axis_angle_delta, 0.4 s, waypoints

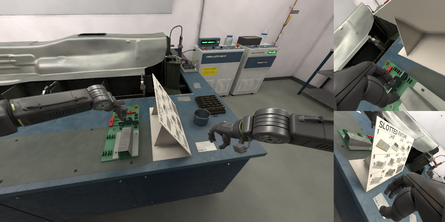R 421 -188 937, -1 0 -100, 87 50 -1, 24, tips 13 21 104, 20 58 105, 5 58 105, -8 34 55, -18 33 50. L 597 218 909, -1 0 -100, -100 8 1, 13, tips 13 -26 104, 20 -52 105, 5 -52 105, -8 -34 55, -18 -33 50. Base. Head 0 40. Camera 138 0 1334, 76 0 -65, 0 -100 0

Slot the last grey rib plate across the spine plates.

right position: 0.0 0.0 0.0; rotation: 0.72 0.49 0.49 0.1; gripper: 2.4; thumb: 0.0 0.0 0.0; index: 0.0 0.0 0.0; middle: 0.0 0.0 0.0; ring: 0.0 0.0 0.0; little: 0.0 0.0 -0.1
left position: 8.2 1.5 -2.5; rotation: 0.01 -0.06 1.00 12.4; gripper: 1.3; thumb: -0.1 0.1 0.0; ring: 0.0 0.0 0.0; little: 0.0 0.0 0.0
base: 0.0 0.0 0.0
head: 0.1 0.0
